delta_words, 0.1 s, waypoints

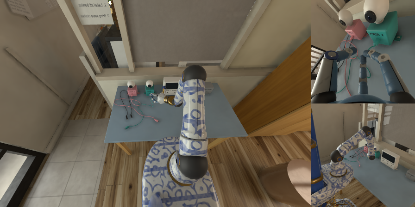R -27 687 592, -73 40 55, 54 83 12, 13, tips 0 -26 146, 7 4 146, -8 4 147. Base. Camera 786, 0 80 60, 100 0 0

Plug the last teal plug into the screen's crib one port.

R left 27 down 4 near 38 tipaway 9 ccw 15 tipright 15 close 1t500499500i500499500m500500500 B500500500
